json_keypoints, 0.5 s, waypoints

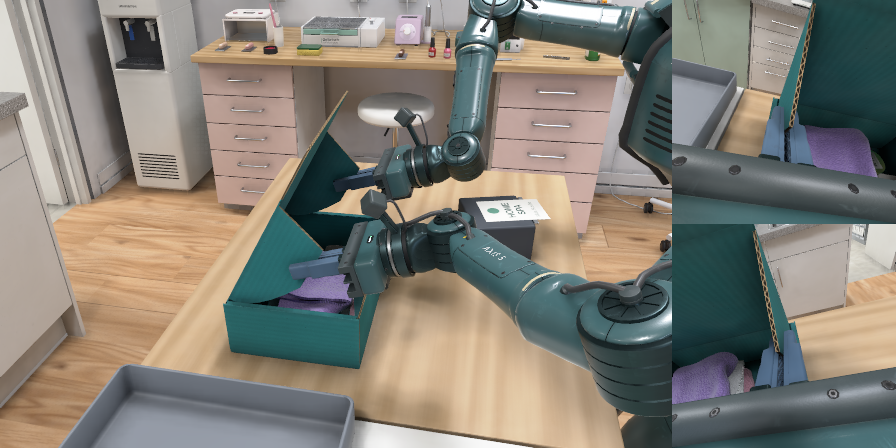R 581 -27 958, 95 -1 -30, -1 -100 -1, 3. L 581 232 956, 96 2 -29, 2 -100 0, 3. Base. Camera 368 877 1411, 21 -84 -50, -97 -22 -3
{"right": {"points": [466.2, -25.8, 993.6, 580.9, -15.8, 958.0, 580.6, -38.5, 957.8]}, "left": {"points": [465.9, 230.0, 990.9, 580.7, 220.5, 955.6, 580.4, 243.3, 955.7]}, "base": [0.0, 0.0, 0.000]}

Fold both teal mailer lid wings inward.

{"right": {"points": [457.4, -24.9, 972.5, 572.9, -11.9, 940.5, 573.1, -36.2, 940.4]}, "left": {"points": [457.5, 227.1, 970.5, 573.2, 216.4, 938.2, 572.9, 240.6, 938.3]}, "base": [0.0, -0.2, 0.000]}
